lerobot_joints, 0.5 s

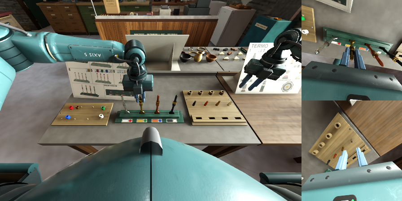R joints 87 69 -82 81 -92 95 -138, 477 -467 160, 0 0 -100, -50 -86 0, 28. L joints 101 24 -101 106 -82 81 -99, 406 48 144, 0 0 -100, 1 -100 0, 16. Torso joints 369. Base. Head 0 50. Camera 106 0 492, 64 0 -77, 0 -100 0
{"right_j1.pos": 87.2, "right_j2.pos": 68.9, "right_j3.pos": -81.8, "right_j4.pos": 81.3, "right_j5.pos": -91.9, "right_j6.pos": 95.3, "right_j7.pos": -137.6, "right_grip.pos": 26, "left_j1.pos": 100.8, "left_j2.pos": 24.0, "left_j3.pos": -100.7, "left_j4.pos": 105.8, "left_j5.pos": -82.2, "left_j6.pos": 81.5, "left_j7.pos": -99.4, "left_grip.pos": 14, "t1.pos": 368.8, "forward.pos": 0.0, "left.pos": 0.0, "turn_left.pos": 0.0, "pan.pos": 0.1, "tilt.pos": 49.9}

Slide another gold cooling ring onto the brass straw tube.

{"right_j1.pos": 87.2, "right_j2.pos": 68.9, "right_j3.pos": -81.8, "right_j4.pos": 81.3, "right_j5.pos": -91.9, "right_j6.pos": 95.3, "right_j7.pos": -137.6, "right_grip.pos": 26, "left_j1.pos": 99.5, "left_j2.pos": 23.9, "left_j3.pos": -101.6, "left_j4.pos": 105.8, "left_j5.pos": -83.7, "left_j6.pos": 80.4, "left_j7.pos": -99.1, "left_grip.pos": 9, "t1.pos": 368.8, "forward.pos": -0.3, "left.pos": -0.2, "turn_left.pos": 0.0, "pan.pos": 0.1, "tilt.pos": 49.9}
